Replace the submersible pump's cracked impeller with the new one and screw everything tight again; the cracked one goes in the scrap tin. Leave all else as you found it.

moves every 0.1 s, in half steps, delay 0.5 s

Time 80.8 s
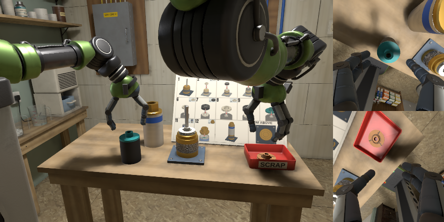C517 R563562396500600500552500415059t500461645i512538646m488538646e512499320 L463562422500600500597500524080t500549645i512452647m488452647e403498343

L501576498
L498586499
L498592499
L497590496
L497576496
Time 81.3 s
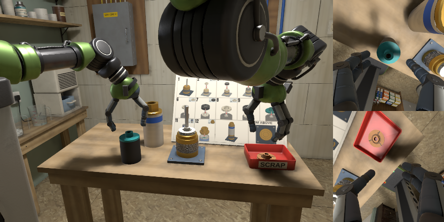C517 R563562396500600500552500415059t500461645i512538646m488538646e512499320 L463564422500600500597500524080t500549645i512452647m488452647e403498344

L497558496
L498532499
hold
L498502499
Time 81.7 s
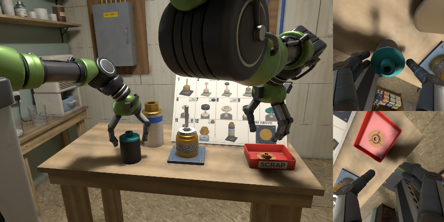C517 R563562396500600500552500415059t500461645i512538646m488538646e512499320 L463580422500600500597500524080t500549645i512452647m488452647e406498347

hold
hold
Lt500491500i500509500m500509500
L498500499500498500500t500487500i500512500m500512500
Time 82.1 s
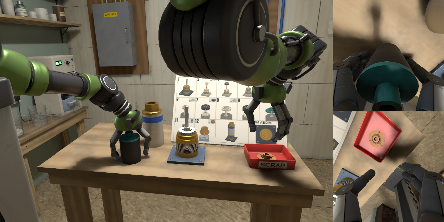C517 R563562396500600500552500415059t500461645i512538646m488538646e512499320 L463589422500600500597500524080t500549645i512452647m488452647e407497350

Lt500487500i500512500m500512500
L499498497500500500500i500512500m500512500
L499498497t500497500i500503500m500502500
Lt500489498i500508499m500507499
Lt500481496i500513498m500511498
